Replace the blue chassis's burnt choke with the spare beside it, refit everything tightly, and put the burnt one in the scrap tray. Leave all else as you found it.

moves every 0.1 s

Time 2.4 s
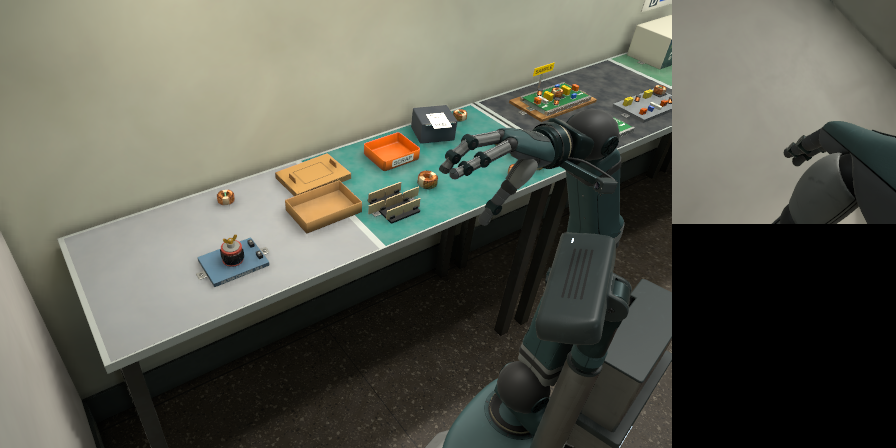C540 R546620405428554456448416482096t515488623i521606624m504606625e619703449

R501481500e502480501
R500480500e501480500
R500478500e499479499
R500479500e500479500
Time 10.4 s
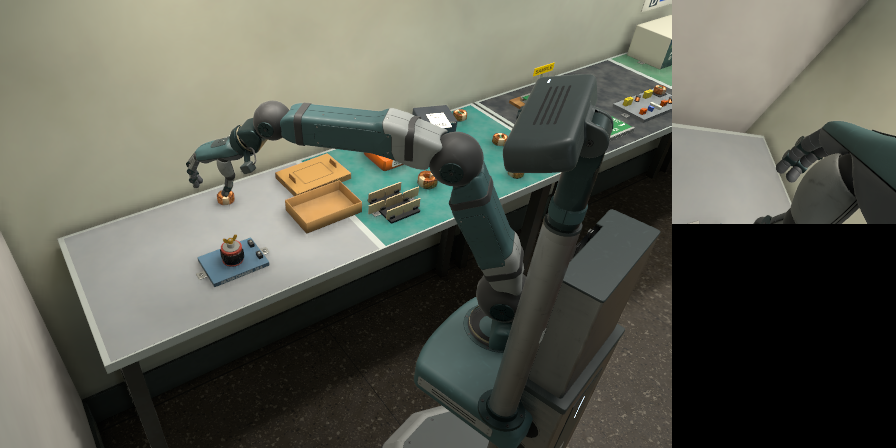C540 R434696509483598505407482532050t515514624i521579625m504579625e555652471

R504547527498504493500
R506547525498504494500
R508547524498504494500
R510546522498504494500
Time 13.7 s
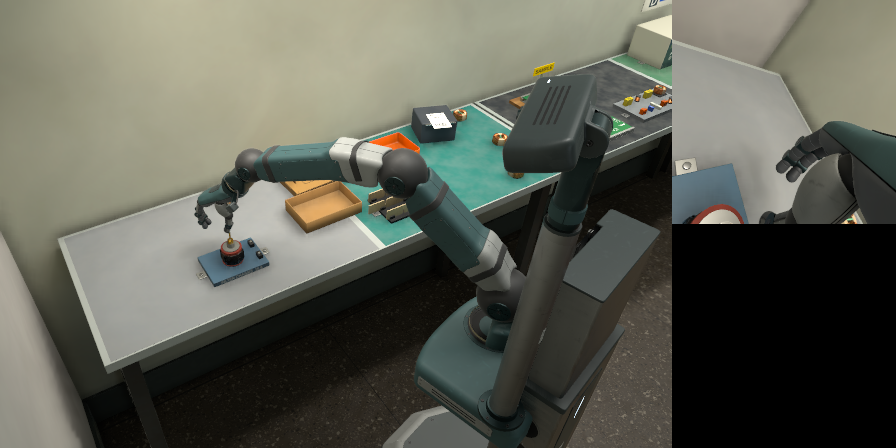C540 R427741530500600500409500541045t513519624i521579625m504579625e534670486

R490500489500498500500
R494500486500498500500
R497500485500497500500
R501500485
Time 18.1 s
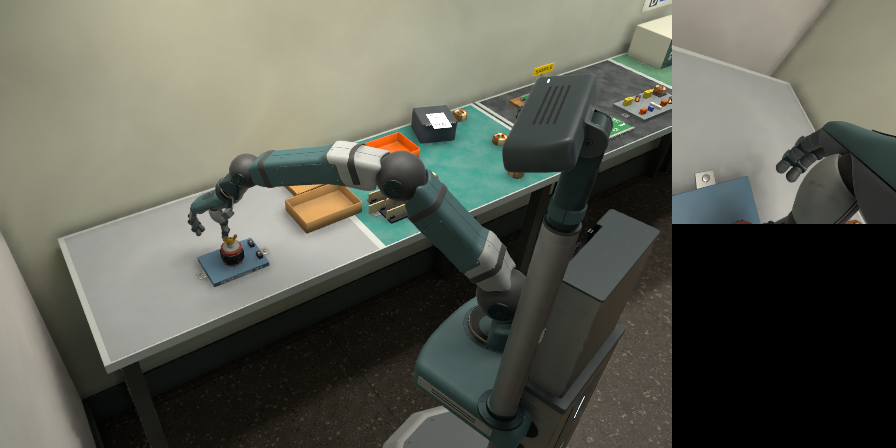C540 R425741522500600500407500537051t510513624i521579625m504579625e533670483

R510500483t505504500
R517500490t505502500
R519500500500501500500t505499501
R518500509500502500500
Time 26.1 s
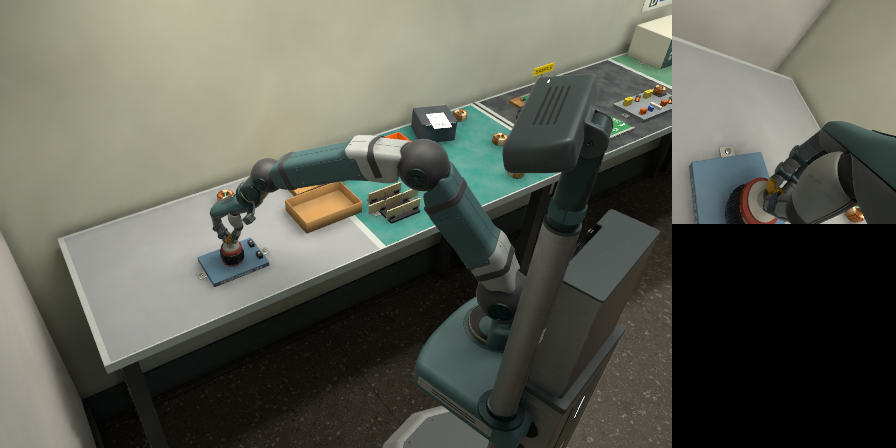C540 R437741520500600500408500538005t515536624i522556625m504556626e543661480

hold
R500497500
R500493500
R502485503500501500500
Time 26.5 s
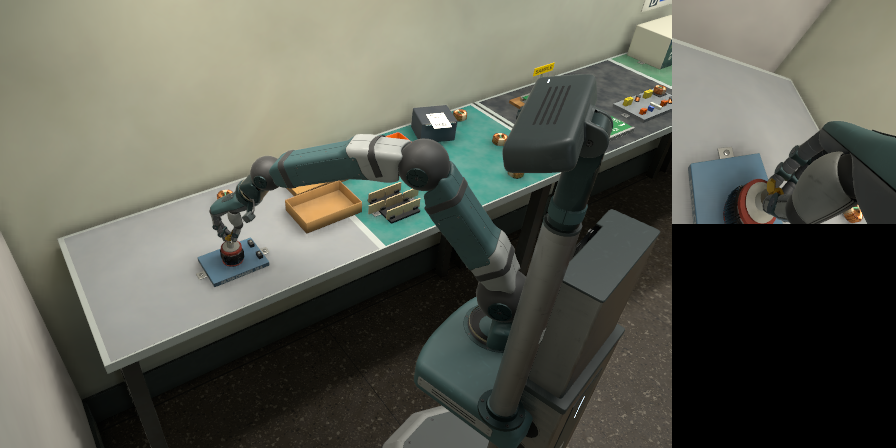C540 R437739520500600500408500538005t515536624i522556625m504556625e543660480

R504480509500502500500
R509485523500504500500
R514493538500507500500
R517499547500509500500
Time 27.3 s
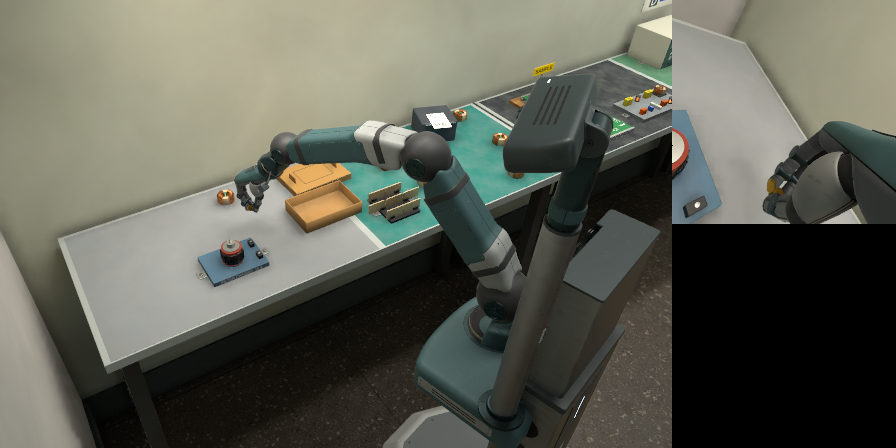C540 R448741550500600500417500556005t515536624i522555625m504556625e545662489

R508541520501503500500
R504539510
R502532504
R501522501
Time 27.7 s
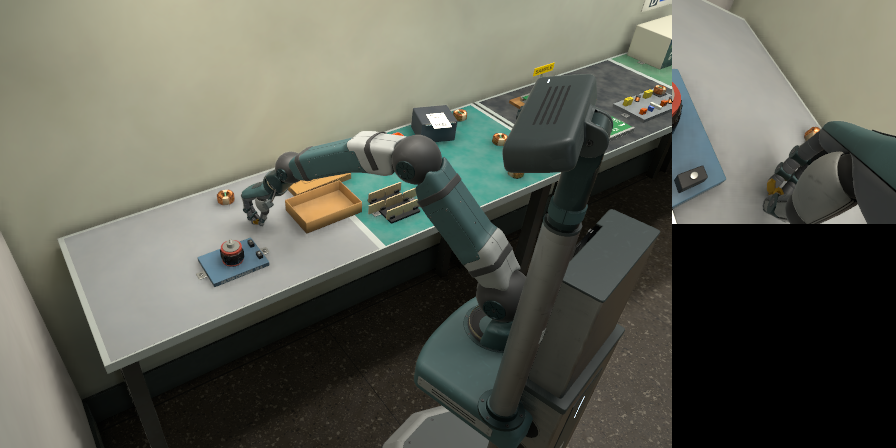C540 R450757554500600500418500557005t515536624i522555625m504556625e542667494

R501514500
R500508500
R500505500
hold
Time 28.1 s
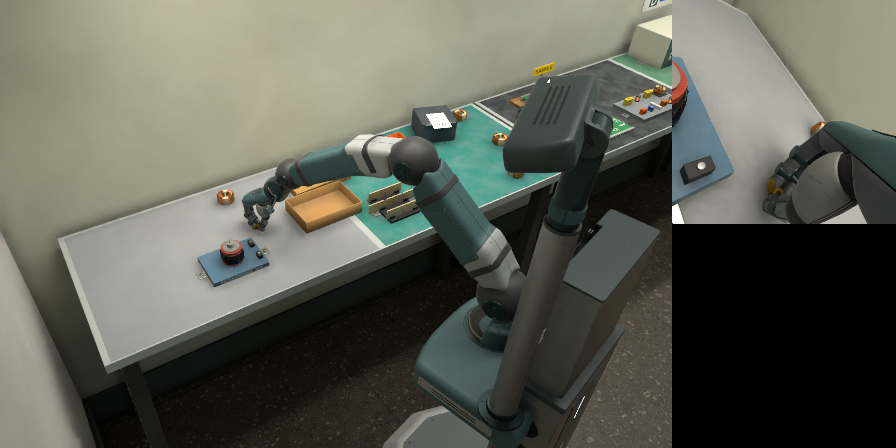C540 R450760554500600500418500557005t515536624i522555625m504556625e541668495

Rt500509497i499494498m501496498
hold
Rt500510497
Rt500508497i499495498
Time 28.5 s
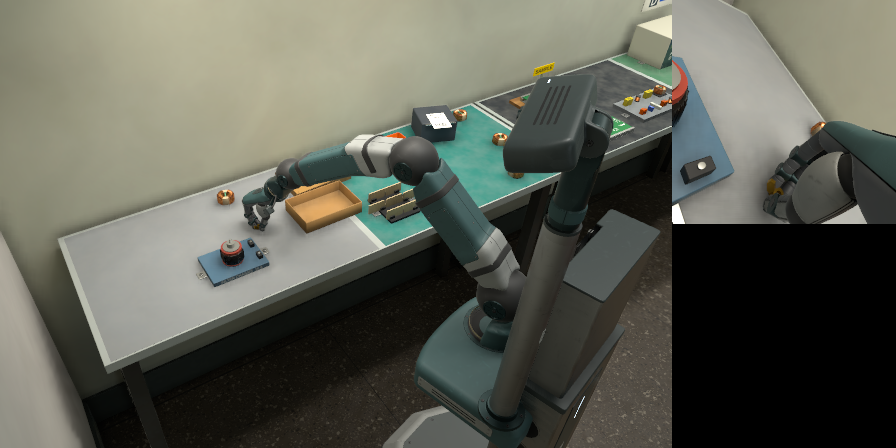C540 R450760554500600500418500557005t515536624i521555625m504556625e541668495

R500502500
hold
Rt501509497
Rt501511497i500494498
Rt501512496i500493497m500495498
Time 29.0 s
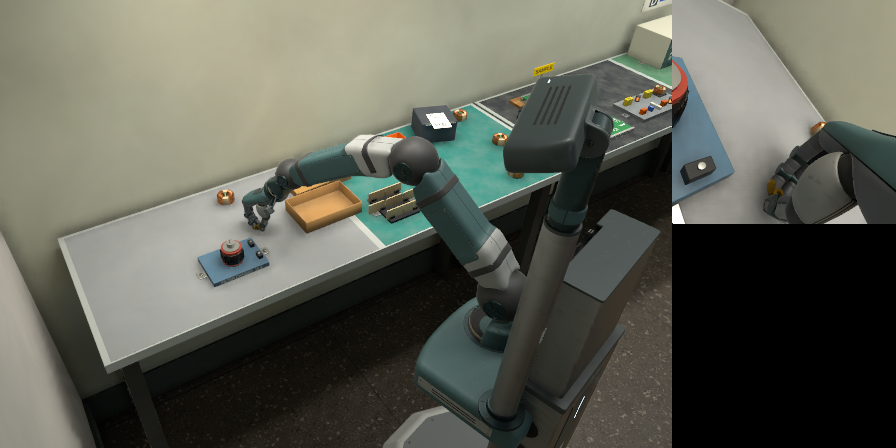C540 R450760554500600500418500557005t515535624i521555625m504556625e540668495

Rt501513496
Rt501509497i499495498m500496498
R500501501t500503500i500499500m500499500
R500500501t500499500i500502500m500501500
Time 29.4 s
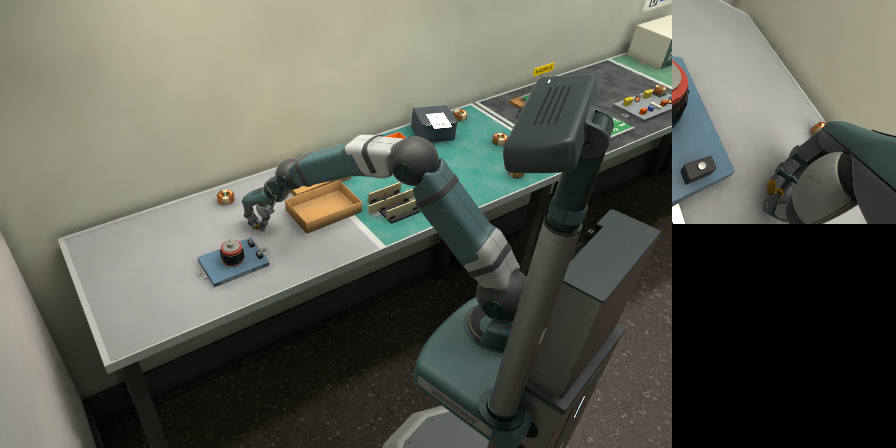C540 R450760554500600500418500557005t515535624i521555625m504556625e540669495

R500499500t500497500i500503500m500504500
Rt500495500i500505500m500505500
R500499500t500482500i500519500m501519500
R500497500t500472500i500529500m501523500
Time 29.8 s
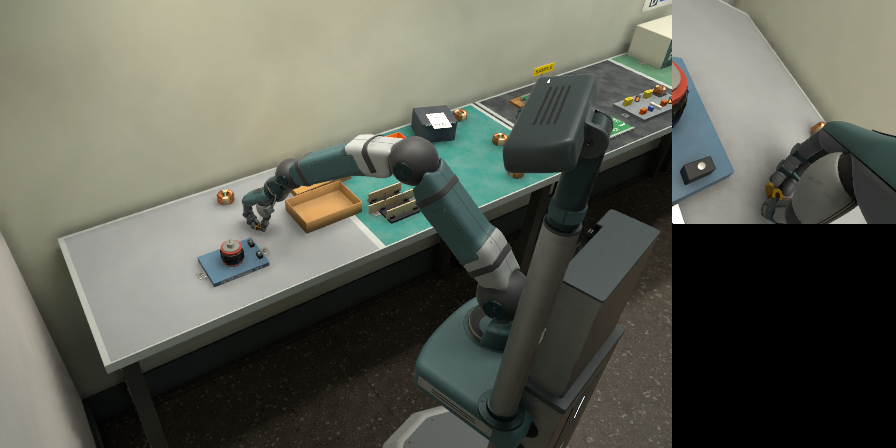C540 R450760554500600500418500557020t515529624i521563625m504564626e541668495

R500486500t500475500i500527500m500526500
R500473500
R500462497
R498457493500499500500
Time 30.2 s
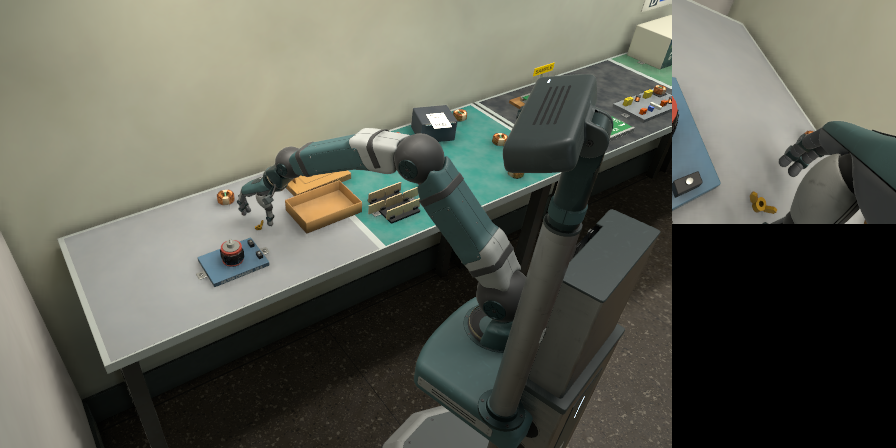C540 R450750553500600500418500557070t515504624i521589625m504589626e543665493

R493460482500497500500
R489469471500495500500
R485483462500493500500
R483494457500492499500
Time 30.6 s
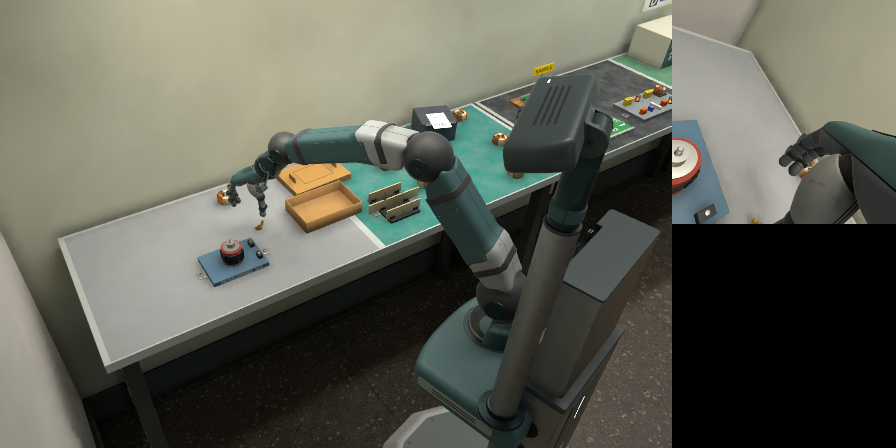C540 R445736542500600500414499551071t515503624i521590625m504589626e546661486

R483499456500492500500
R484501457500493500500
R486501462499494500500
R488501471500495500500
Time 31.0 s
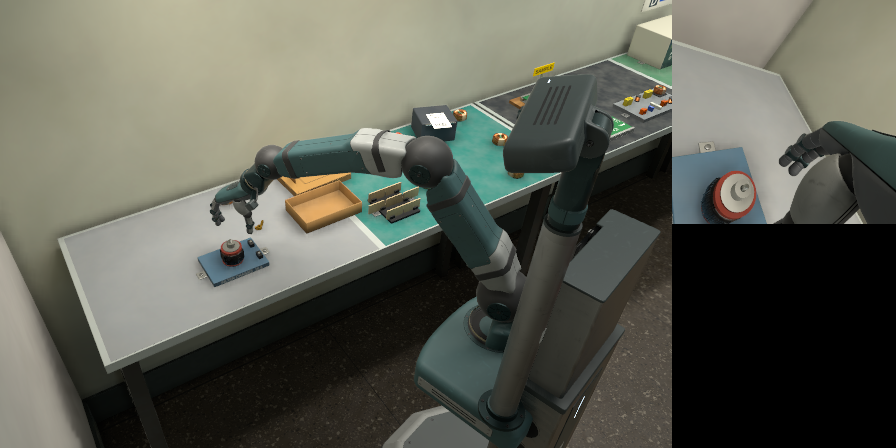C540 R439736524500600500409500541071t515503624i521590625m504589626e544660481

R493501484500497500500
R498501494
hold
hold
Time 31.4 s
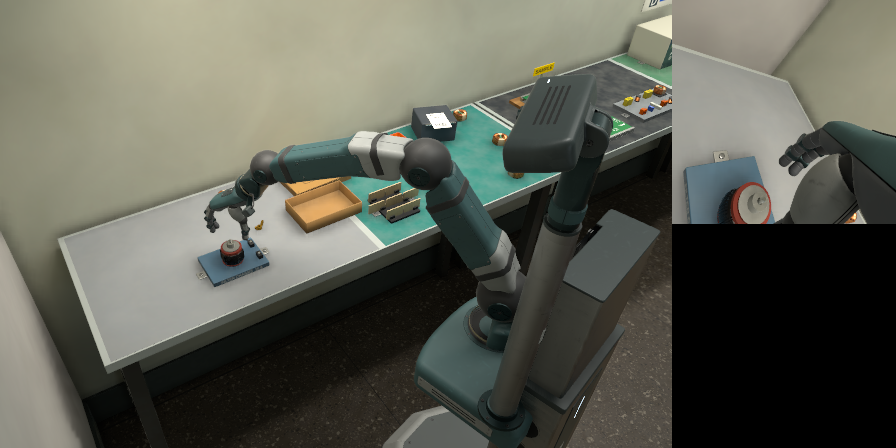C540 R437736520500600500408500539071t515503624i521590625m504589626e544660480

R500513499
R500526499
R500531500
R500527500
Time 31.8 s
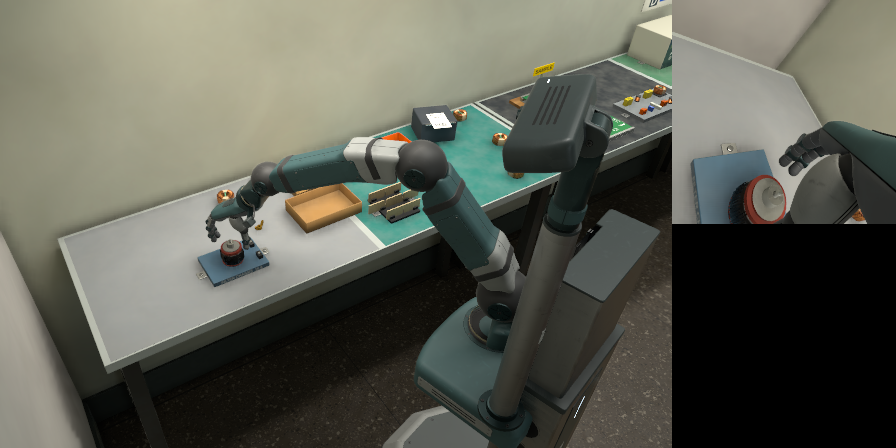C540 R437745520500600500408500539071t515503624i521590625m504589626e541662480

R500520500
R500513500
R500508500
R500505500
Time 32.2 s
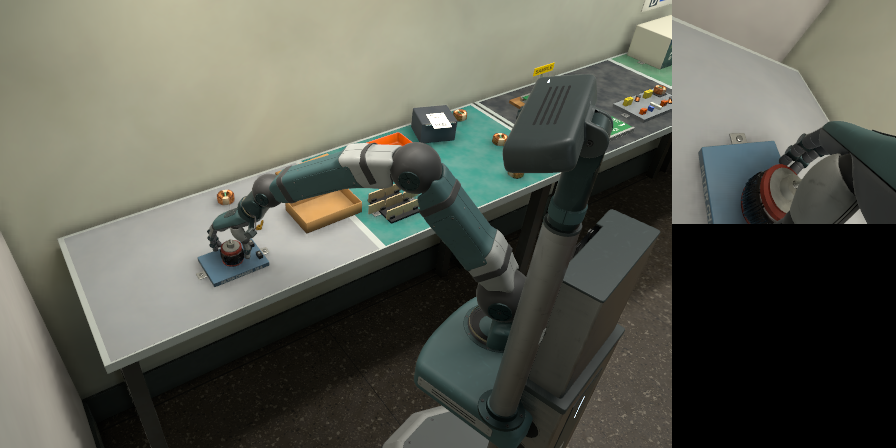C540 R437752520500600500408500539071t515503624i521590625m504589626e539663481

R500503500
hold
hold
hold
Rt500506500i500494500m500495500
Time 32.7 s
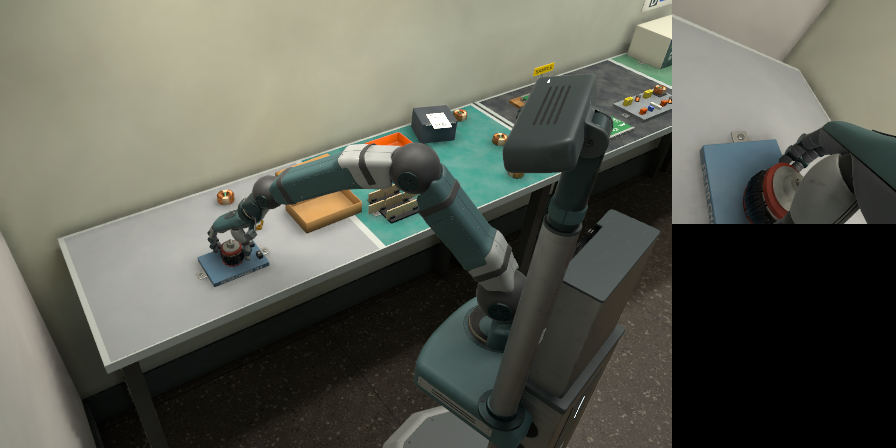C540 R437753520500600500408500539071t515504624i521589625m504589626e539664481

hold
Rm500495500
Rt500505500i500495500m500495500
Rt500505500i500495500m500495500
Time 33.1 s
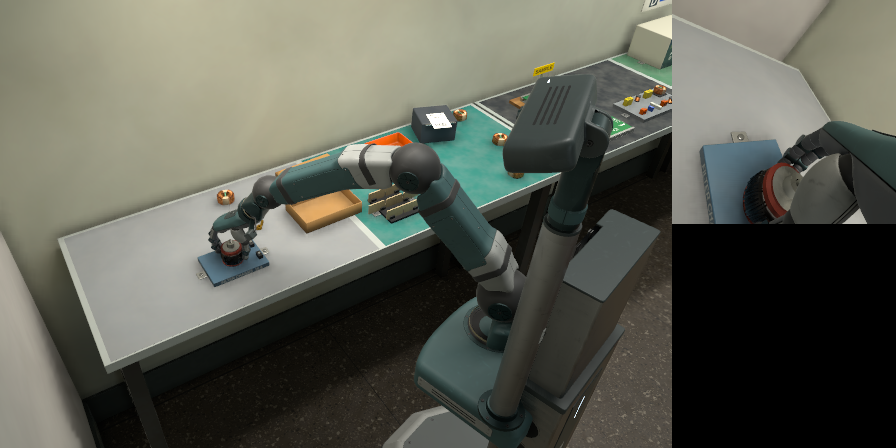C540 R437753520500600500408500539057t515510624i521582625m504583626e539664481

Rt500505500i500495500m500495500
Rt500499500i500501500m500495500
Rt501509499i499495499m500497499
Rt501520498i499488499m500495499
Rt502528495i499483498m500492498
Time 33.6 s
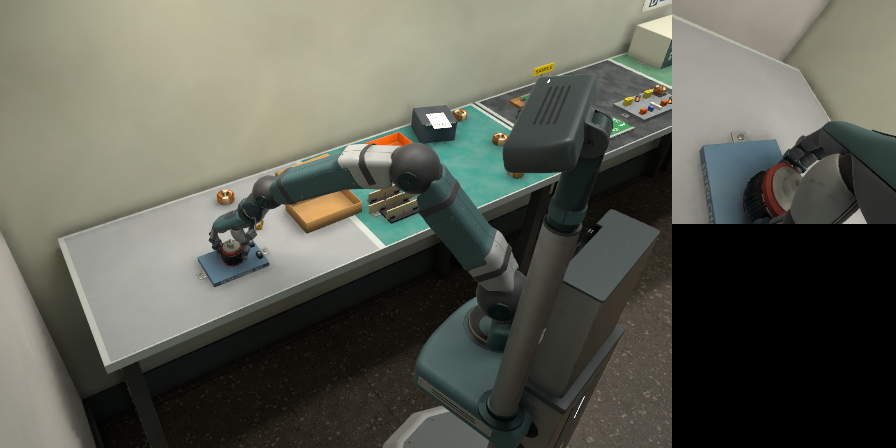C540 R437753520500600500408500539052t515513624i521580625m504580626e539664481

hold
Rt502528495i500481497m501489498
hold
hold
hold
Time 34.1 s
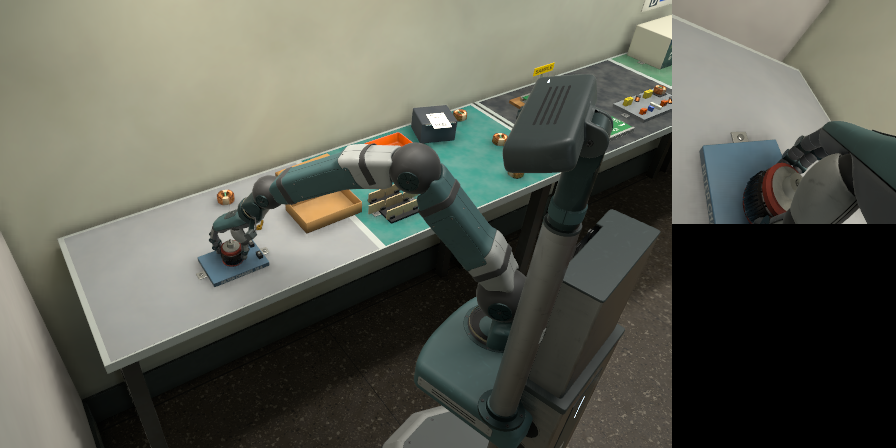C540 R437753520500600500408500539051t515513624i522579625m504580626e539664481

R500497500
R500493500
R500484500
R501475500
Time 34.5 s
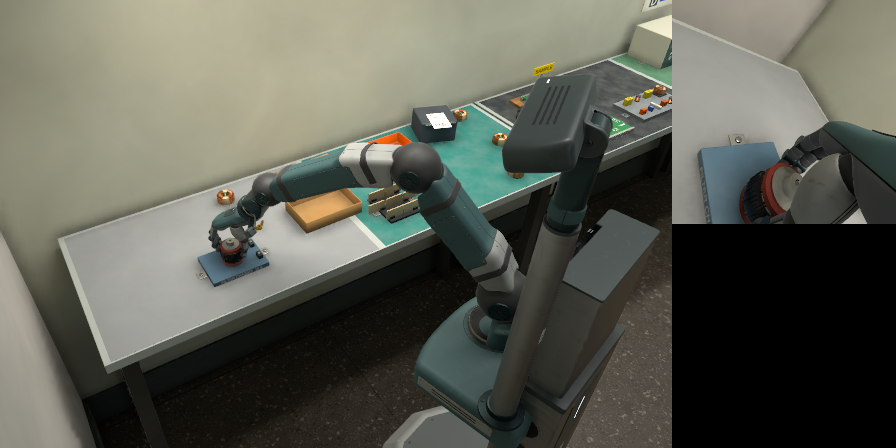C540 R437750520500600500408500539051t515513624i522579625m504580626e540663481

R501462500
R503455501
R515461506500502500500
R529471512500504500500
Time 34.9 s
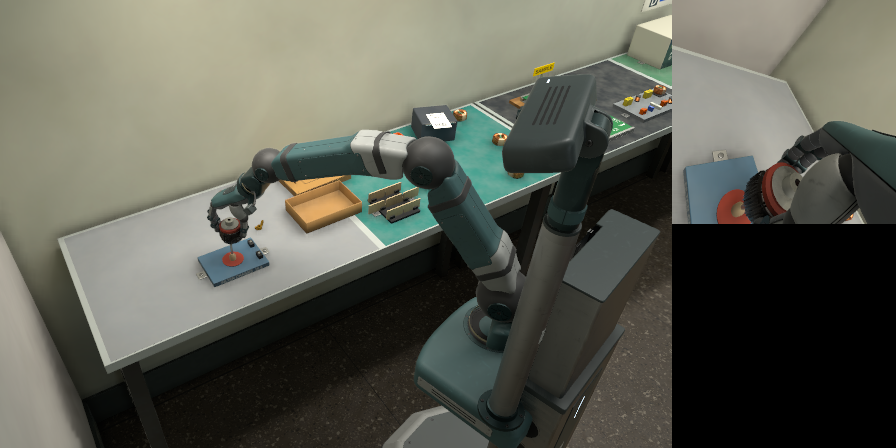C540 R439733521500600500408500540051t515513624i522579625m504580626e546658479

R539483516500505500500
R544494518500506500500
R546501519500507499500
R546505519500507499500
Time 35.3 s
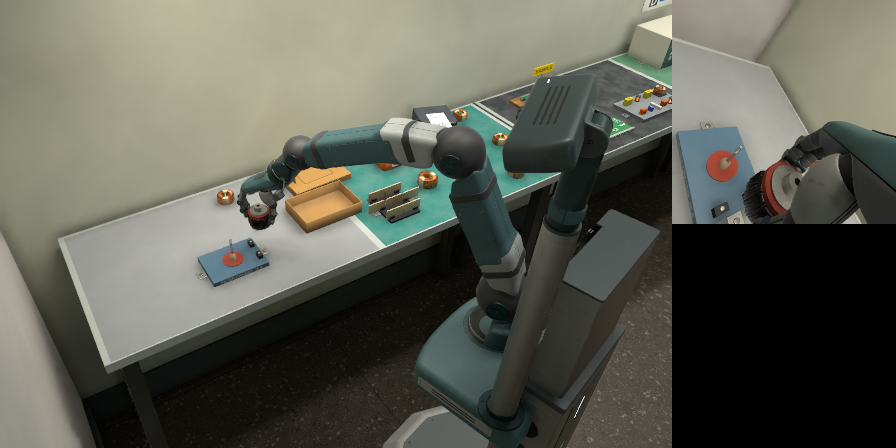C540 R458730528500600500412500548051t515513624i522579625m504580626e559651477

R542514518500507500500
R537525516500507500500
R526535512500505499500
R516541508500503499500
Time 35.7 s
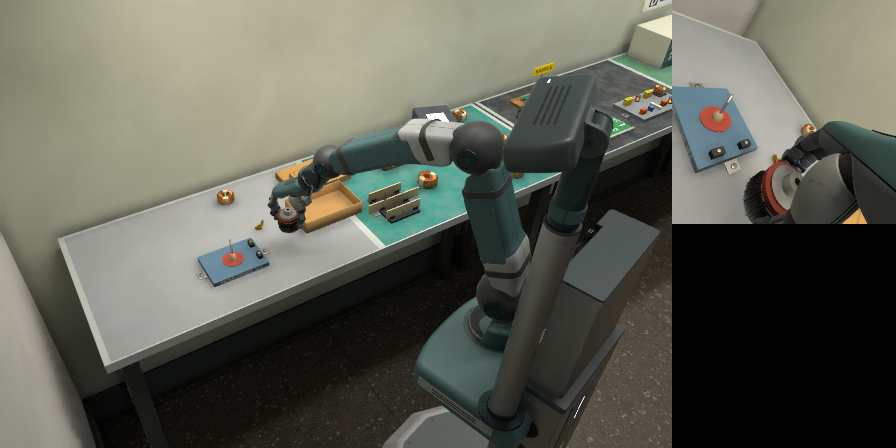C540 R473740534499600500417500556051t515513624i522579625m504580626e565649477

R507538505
R503530502
R502520501
R501513500
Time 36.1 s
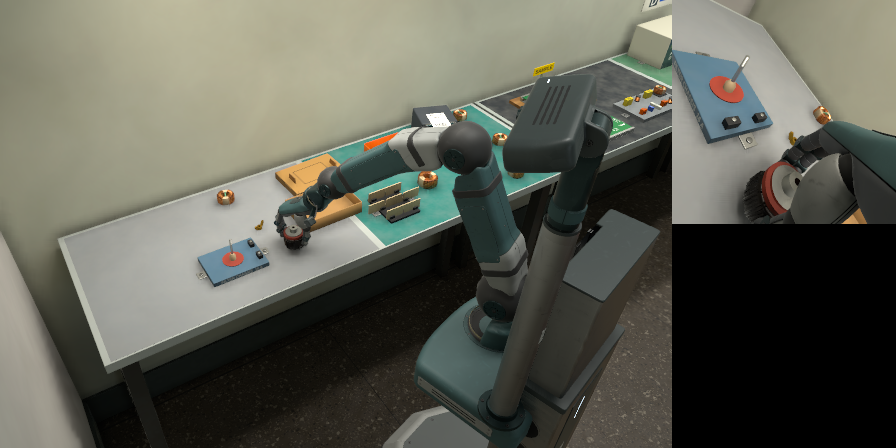C540 R475754535500600500418500557051t515513624i522579625m504580626e561651480

R500507500
R500504500
R500502500
hold
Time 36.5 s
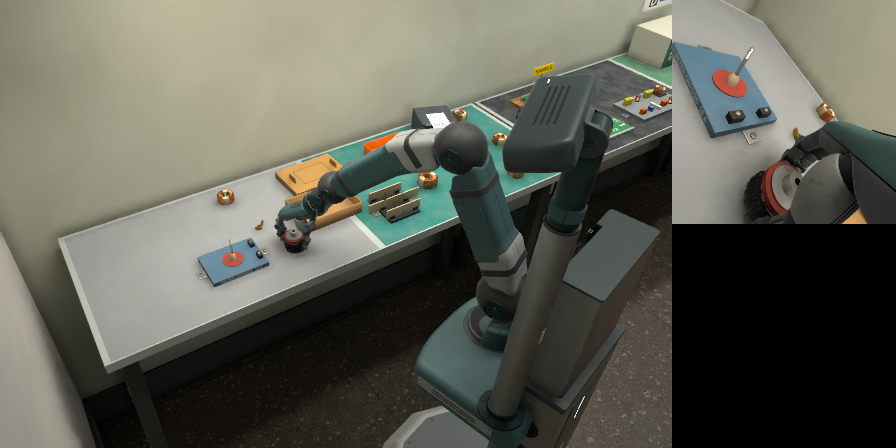C540 R475757535500600500418500557053t515512624i522580625m504580626e560652481

hold
R500500500t501514498i499491499m500495499
Rt501500500i500499500m500499500
Rt500498500i500502500m500502500
Rt500496500i500504500m500504500
Rt500491500i500510500m500511500
Rt500490500i499511500m500510500
Rt500494500i499507500
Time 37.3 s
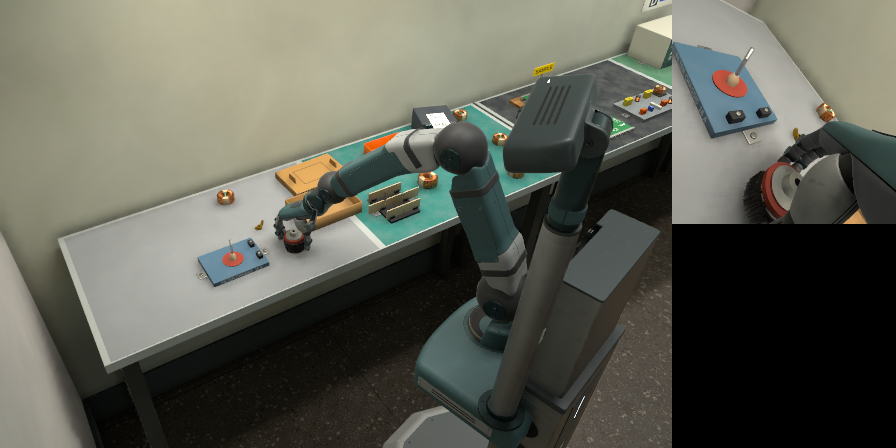C540 R475757535500600500418500557070t515504625i522589626m504589626e559652481

Rt500499500
R500491500
R500476500m500500499
R504461502500501500500
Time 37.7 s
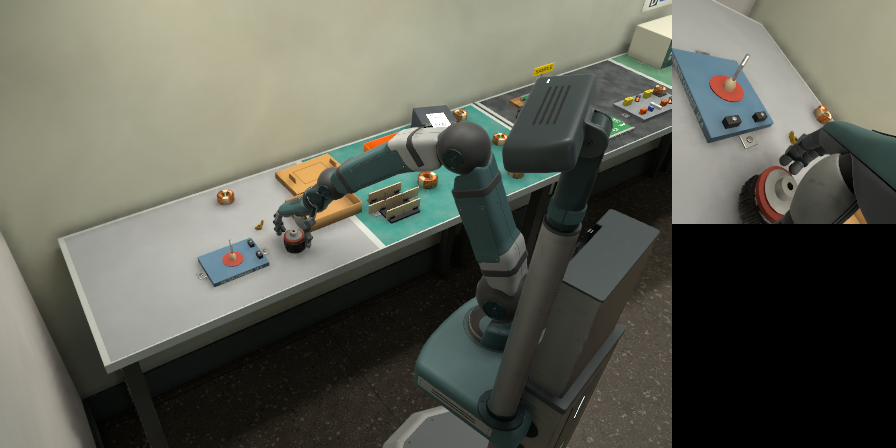C540 R475752535500600500418500557074t515502625i521591626m504591626e562651480

R509453506500502500500
R520460514500505500500
R533475524500508500500
R542489531500511500500
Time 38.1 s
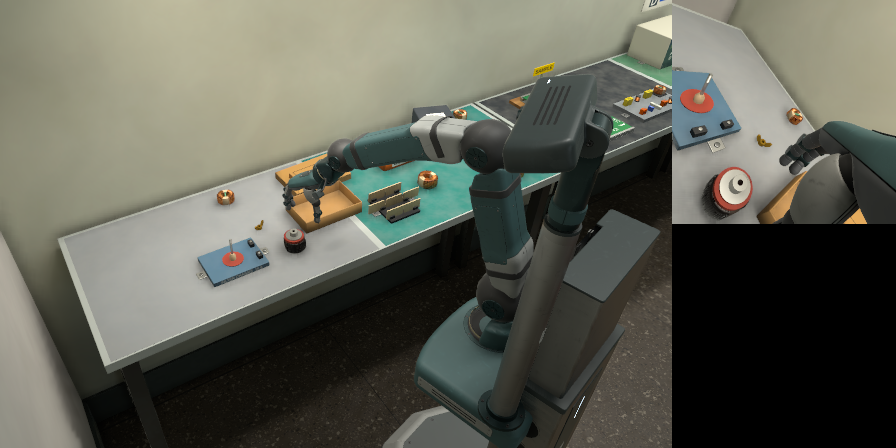C540 R484736541500600500422500563074t515503625i521591626m504591625e571647475

R545496534500512500500
R546500534500512499500
R547501535500512499500
R547500536500512499500
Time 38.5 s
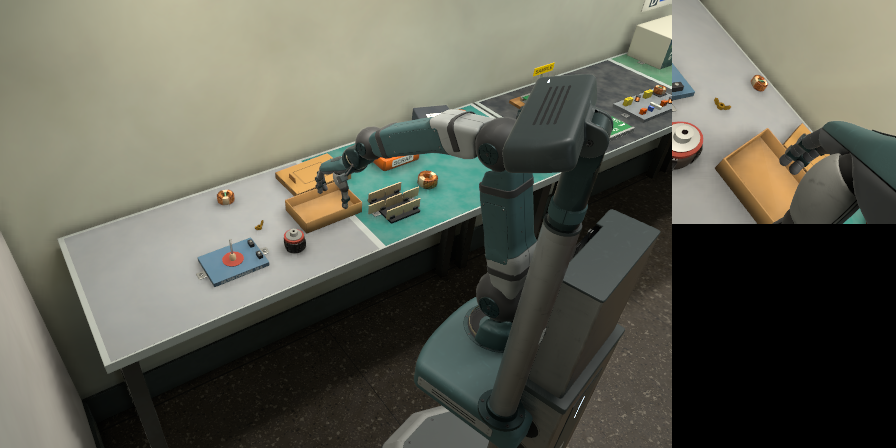C540 R503735555500600500435500576074t515503625i521591626m504591625e577646474

R547500536500512500500
R548501535501513500500
R549501535501513500500
R548500535500512499500
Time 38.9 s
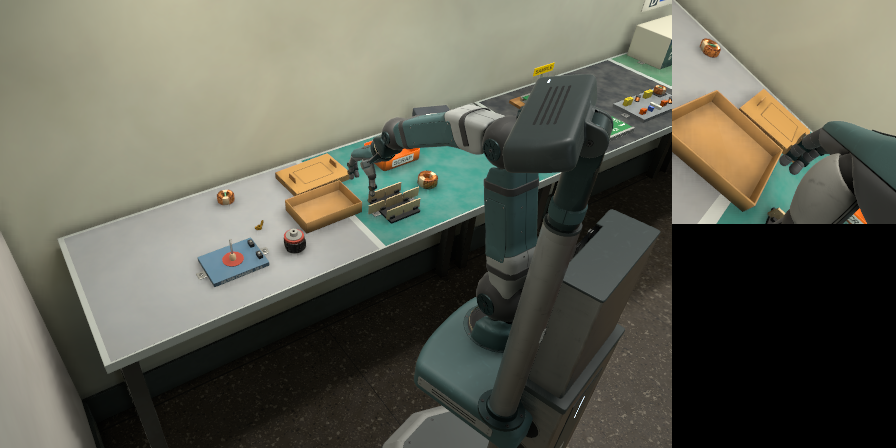C540 R523735569499600500451500587074t515503625i521591626m504591625e581646476

R548501536500512499500
R549501536500512500500
R549500535501512500500
R549500534501511500500
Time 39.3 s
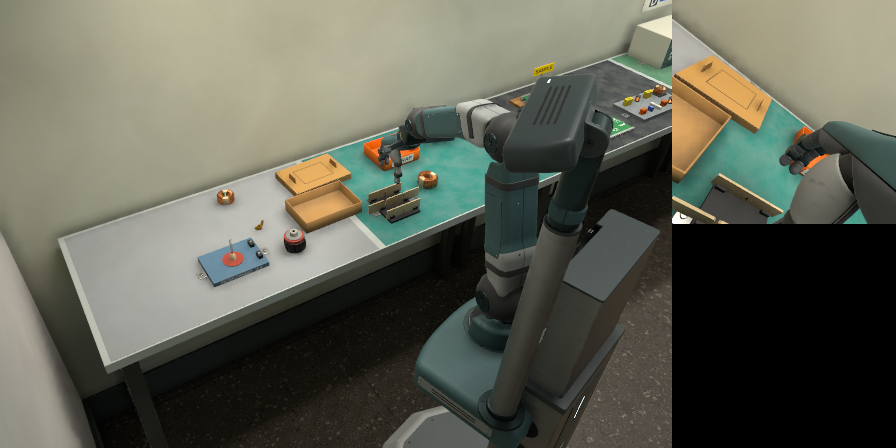C540 R542735584500600500468500595074t515503625i521591626m504591625e582647481

R549501535500511499500
R548503535500511499500
R548505534501511500500
R541511528501509500500
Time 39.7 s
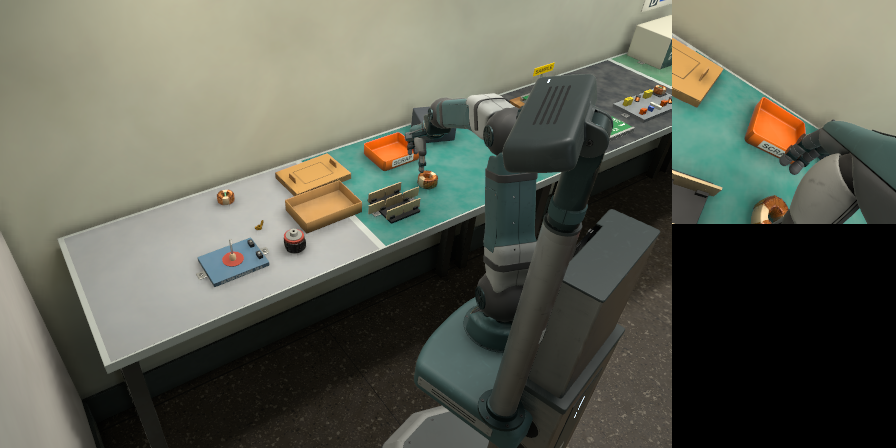C540 R562736598500600500484500599074t515503625i521591626m504591625e585649490

R529519520500506499500
R517519512
R509510505
R503502501501501500500
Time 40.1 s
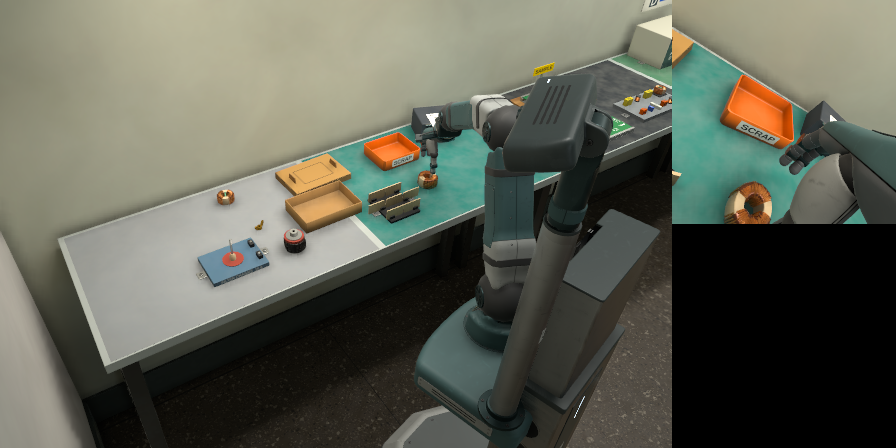C540 R571742604500600499489501599074t515503625i521591626m504591625e586652496

R501500500
hold
hold
R500512501
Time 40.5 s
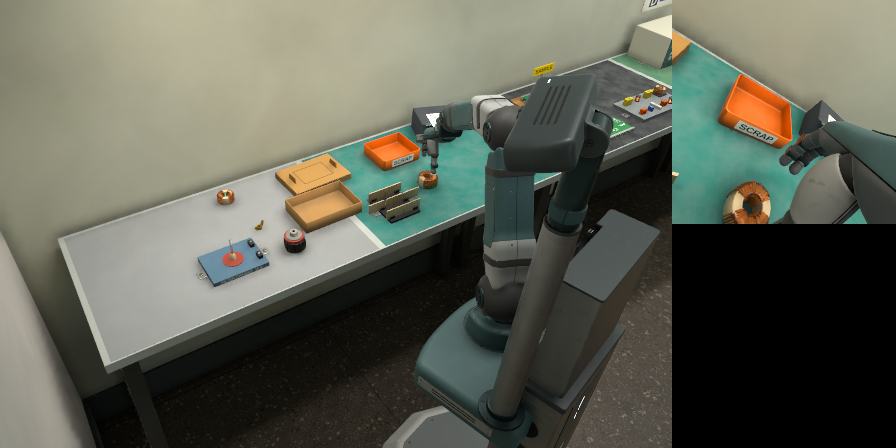C540 R571742604500600500490500599074t515503625i521591626m504591625e586652496

R500523502
R500527502
R500524501
R500518500
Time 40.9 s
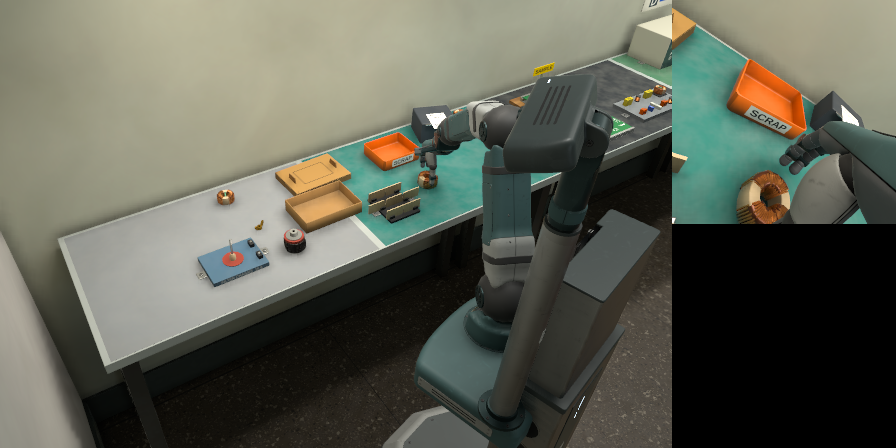C540 R571753604500600500490500599074t515503625i521591626m504591625e585654501

R500512500
R500508500
R500505500
R500502500
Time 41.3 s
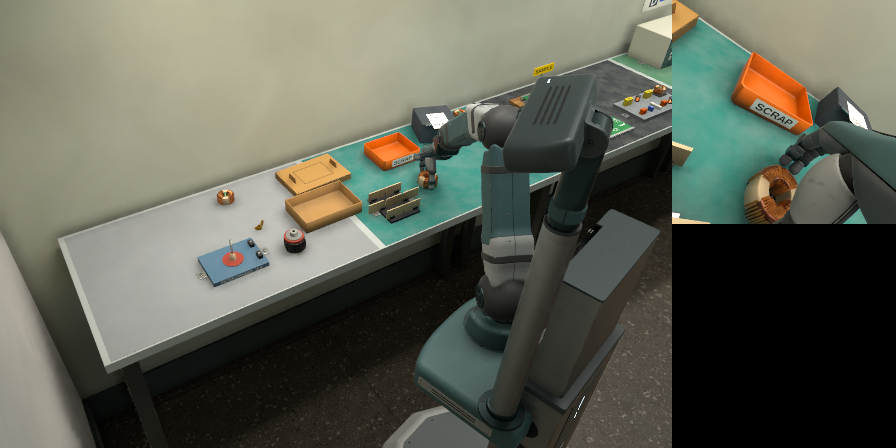C540 R571757604500600500490500599074t515503625i521591626m504591625e585655503

hold
hold
Rt500504500i500496500m500495501
hold
Rt500504500i500496500m500495500
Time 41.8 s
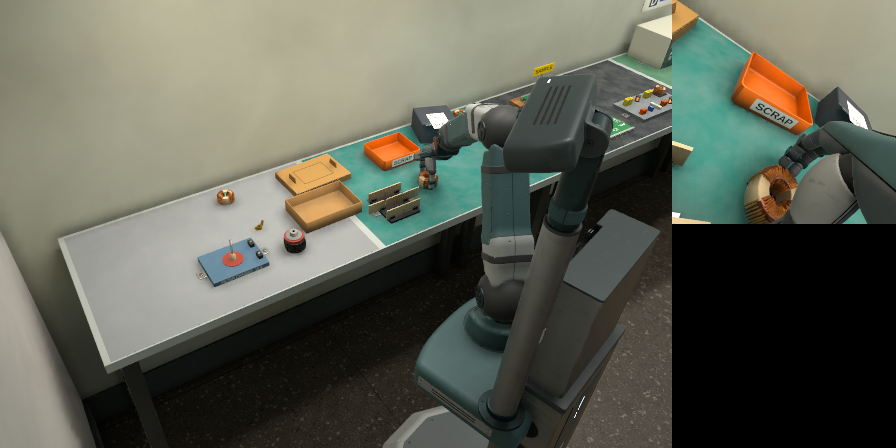C540 R571757604500600500490500599067t515506625i521588626m504587626e585655503

Rt500504500i500496500m500495500
Rt500504500i500496500m500495500
Rt500504500i500496500m500495500
Rt500504500i500496500m500495500
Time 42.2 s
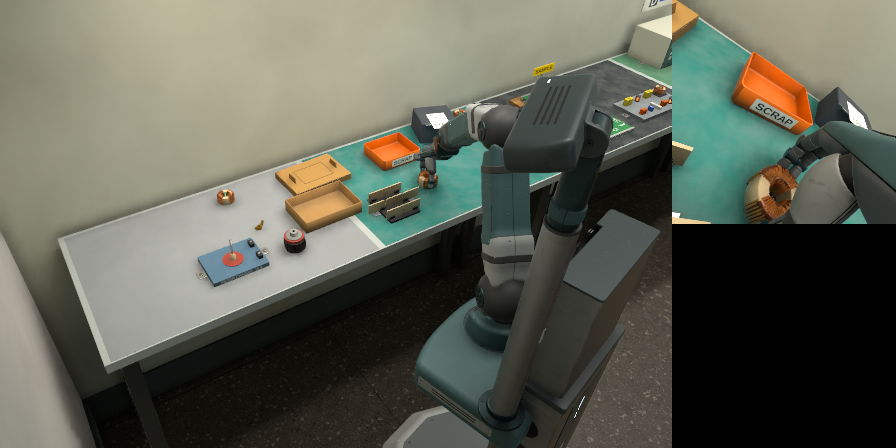C540 R571757604500600500490500599058t515509625i521583626m504581625e585655503

Rt500504500i500496500m500495500
Rt500499500i500495500m500498500
Ri500495500m500500499
Rt500501500i500499500m500499500
Rt500513499i500495499m500496499
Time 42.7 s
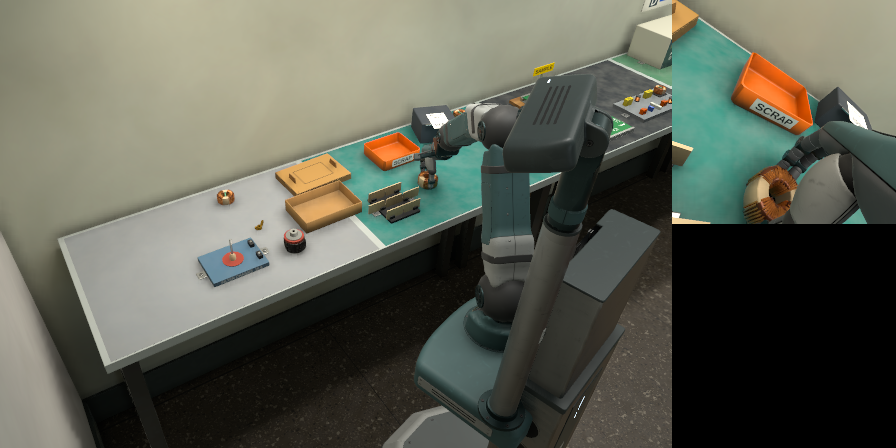C540 R571757604500600500490500599055t515510624i521579626m504579625e585655503

Rt501523497i500489498m500492499
Rt502529495i499484497m500491498
Rm500490498
Rt502528495i499482497m500488498
hold
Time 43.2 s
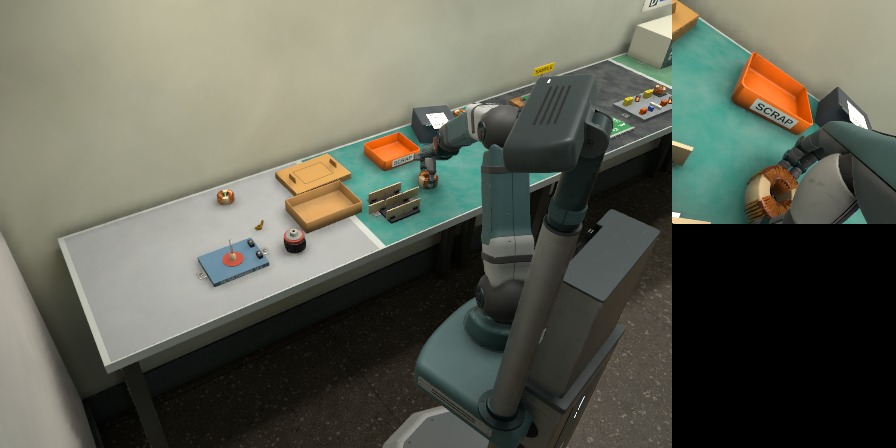C540 R571757604500600500490500599051t516512624i521578625m503578625e585655503

hold
hold
R500498500
R500493500
R500483500
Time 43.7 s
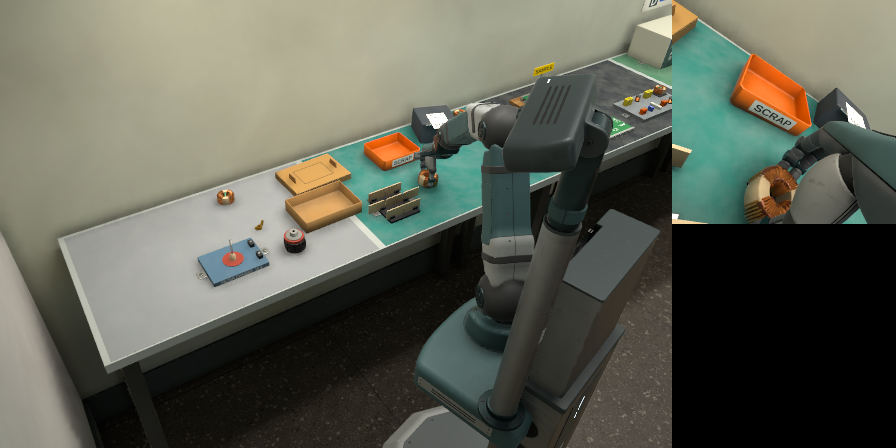C540 R571755604500600500490500599051t516511624i521578625m503578626e585655502

R499472499
R497460498500499500500
R492454495500498500500
R480459487500496500500
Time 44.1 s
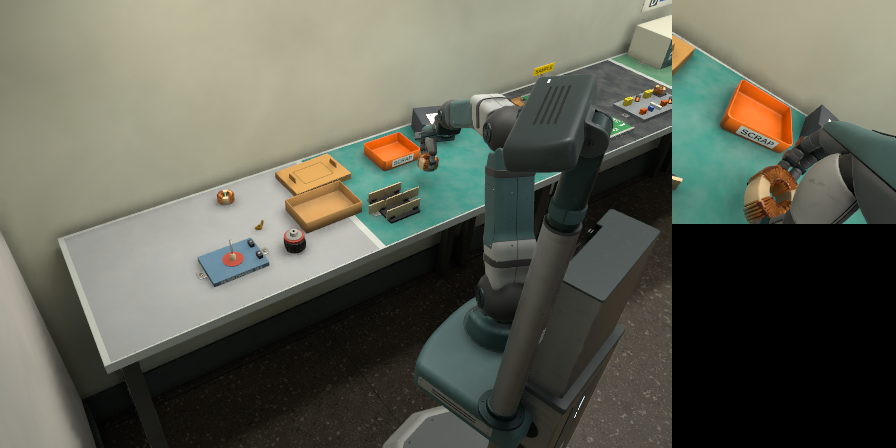C540 R568738603500600500488500599051t516511624i521578625m503578626e586651495

R468471479500493500500
R459484474500491500500
R456494472499490500500
R454499472499490500500t500529495i500483497m501489497
